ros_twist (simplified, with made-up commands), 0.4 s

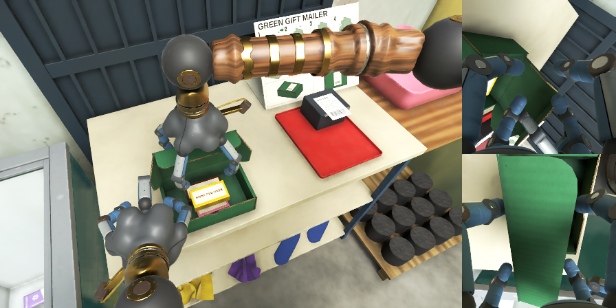R 747 5 1001, 9 -2 -100, -57 82 -7, 124, tips 0 -71 179, 75 0 178, 0 73 179, -82 2 176. L 691 159 1005, 82 -17 -54, 31 94 17, 64, tips 0 42 179, 42 0 179, 0 -42 179, -42 0 179. Base. Camera 362 152 1530, 53 -32 -78, -53 -85 0

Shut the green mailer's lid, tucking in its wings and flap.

right_twist: {linear: {x: 0.013, y: -0.002, z: 0.008}, angular: {x: 0.03, y: 0.19, z: 0.00}}
right_gripper: {position: 0.123}
right_thumb: {thumb_x: 0.000, thumb_y: 0.000, thumb_z: 0.000}
right_index: {index_x: 0.000, index_y: 0.000, index_z: 0.000}
right_middle: {middle_x: 0.000, middle_y: 0.000, middle_z: 0.000}
right_ring: {ring_x: 0.006, ring_y: -0.001, ring_z: 0.001}
left_twist: {linear: {x: 0.041, y: 0.037, z: 0.045}, angular: {x: -0.53, y: 0.77, z: 0.16}}
left_gripper: {position: 0.064}
left_thumb: {thumb_x: 0.000, thumb_y: 0.000, thumb_z: 0.000}
left_index: {index_x: 0.000, index_y: 0.000, index_z: 0.000}
left_middle: {middle_x: 0.000, middle_y: 0.000, middle_z: 0.000}
left_ring: {ring_x: 0.000, ring_y: 0.000, ring_z: 0.000}
cmd_vel: {linear: {x: 0.000, y: 0.000}, angular: {z: 0.000}}
